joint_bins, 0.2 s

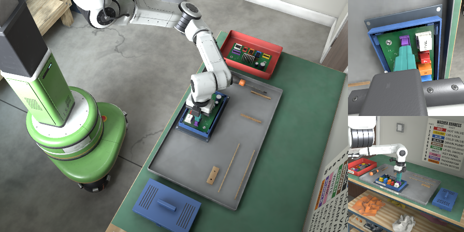R joints -47 61 95 109 -61 -95 40, 702 -95 70, -1 0 -100, -98 21 1, 0. Torso joints 520. Base. Camera 770 -750 1187, -13 49 -86, 97 24 -1

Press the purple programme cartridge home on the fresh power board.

128 129 126 129 127 127 128 1 128 128 128 128
